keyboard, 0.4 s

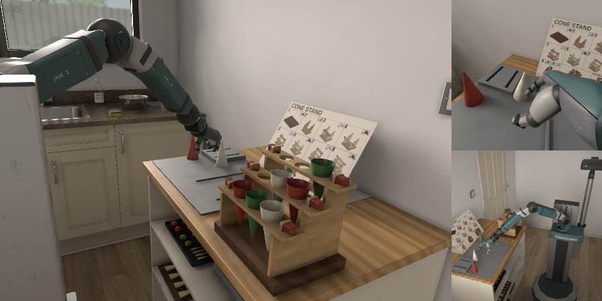R -60 378 1171, -21 86 47, 91 -1 41, 34, tips 15 13 125, 15 81 126, 7 43 74. Base. Camera 473, 1 31 95, 100 -4 0

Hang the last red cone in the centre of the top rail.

> a36 f33 w72 i16 e5 j7 x1
